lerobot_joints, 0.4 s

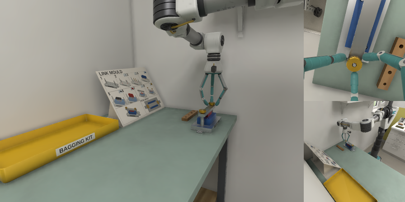R joints 86 62 106 104 -84 -78 -79, -172 -610 91, 0 -1 -100, 2 -100 1, 36, tips 0 -25 199, 21 12 199, -21 12 199. Torso joints 442. Base. Camera 626 -147 309, -64 -73 -22, -75 66 -4
{"j1.pos": 85.7, "j2.pos": 62.0, "j3.pos": 106.4, "j4.pos": 104.2, "j5.pos": -83.9, "j6.pos": -78.5, "j7.pos": -78.7, "grip.pos": 21, "thumb_x.pos": 0.0, "thumb_y.pos": -24.7, "thumb_z.pos": 199.0, "index_x.pos": 21.1, "index_y.pos": 12.1, "index_z.pos": 199.3, "middle_x.pos": -21.2, "middle_y.pos": 12.4, "middle_z.pos": 199.2, "t1.pos": 441.7, "forward.pos": 0.0, "left.pos": 0.0, "turn_left.pos": 0.0}

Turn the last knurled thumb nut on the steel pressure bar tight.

{"j1.pos": 85.8, "j2.pos": 62.4, "j3.pos": 106.3, "j4.pos": 103.5, "j5.pos": -84.6, "j6.pos": -78.9, "j7.pos": -75.1, "grip.pos": 16, "thumb_x.pos": 0.0, "thumb_y.pos": -21.7, "thumb_z.pos": 199.0, "index_x.pos": 17.1, "index_y.pos": 10.1, "index_z.pos": 199.3, "middle_x.pos": -17.2, "middle_y.pos": 10.4, "middle_z.pos": 199.2, "t1.pos": 441.7, "forward.pos": 0.0, "left.pos": 0.1, "turn_left.pos": 0.0}
